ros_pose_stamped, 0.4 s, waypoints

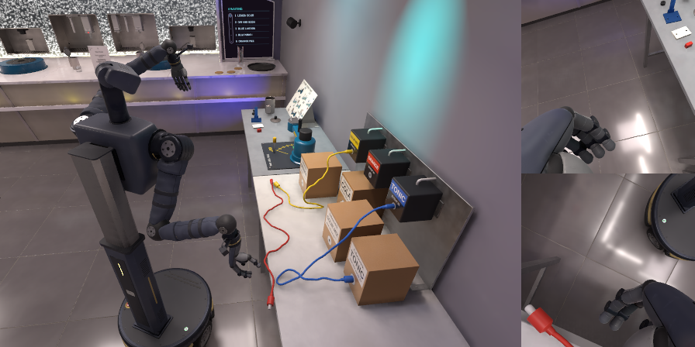R -61 -591 80, 17 -79 -58, -23 54 -81, 44, tips 15 17 124, 24 76 126, 7 76 125, -10 40 66, -21 39 59. L 600 59 513, -11 -47 -88, -70 -59 41, 44, tips 15 -17 124, 21 -76 126, 4 -76 125, -12 -77 121, -28 -79 109. Base. Camera -728 -886 1015, 77 31 -56, 37 -93 0
right_pose: {position: {x: -0.0614, y: -0.5914, z: 0.0800}, orientation: {x: -0.144, y: 0.878, z: -0.456, w: 0.024}}
right_gripper: {position: 0.0437}
right_thumb: {thumb_x: 0.0147, thumb_y: 0.0175, thumb_z: 0.1241}
right_index: {index_x: 0.0238, index_y: 0.0760, index_z: 0.1256}
right_middle: {middle_x: 0.0068, middle_y: 0.0765, middle_z: 0.1254}
right_ring: {ring_x: -0.0101, ring_y: 0.0402, ring_z: 0.0660}
right_little: {little_x: -0.0212, little_y: 0.0390, little_z: 0.0594}
left_pose: {position: {x: 0.5999, y: 0.0590, z: 0.5133}, orientation: {x: 0.891, y: -0.379, z: 0.042, w: 0.246}}
left_gripper: {position: 0.0439}
left_thumb: {thumb_x: 0.0147, thumb_y: -0.0174, thumb_z: 0.1242}
left_index: {index_x: 0.0211, index_y: -0.0761, index_z: 0.1255}
left_middle: {middle_x: 0.0037, middle_y: -0.0765, middle_z: 0.1254}
left_ring: {ring_x: -0.0124, ring_y: -0.0767, ring_z: 0.1213}
left_little: {little_x: -0.0279, little_y: -0.0791, little_z: 0.1093}
base: {forward: 0.0000, left: 0.0000, turn_left: 0.000}

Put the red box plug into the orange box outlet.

right_pose: {position: {x: -0.1223, y: -0.6246, z: 0.0212}, orientation: {x: 0.042, y: 0.868, z: -0.491, w: -0.063}}
right_gripper: {position: 0.0431}
right_thumb: {thumb_x: 0.0148, thumb_y: 0.0173, thumb_z: 0.1241}
right_index: {index_x: 0.0238, index_y: 0.0759, index_z: 0.1255}
right_ring: {ring_x: -0.0102, ring_y: 0.0402, ring_z: 0.0662}
right_little: {little_x: -0.0215, little_y: 0.0397, little_z: 0.0586}
left_pose: {position: {x: 0.6006, y: 0.0586, z: 0.5127}, orientation: {x: 0.892, y: -0.378, z: 0.041, w: 0.246}}
left_gripper: {position: 0.0438}
left_thumb: {thumb_x: 0.0148, thumb_y: -0.0178, thumb_z: 0.1242}
left_index: {index_x: 0.0211, index_y: -0.0762, index_z: 0.1255}
left_middle: {middle_x: 0.0037, middle_y: -0.0768, middle_z: 0.1253}
left_ring: {ring_x: -0.0123, ring_y: -0.0768, ring_z: 0.1213}
left_little: {little_x: -0.0280, little_y: -0.0793, little_z: 0.1093}
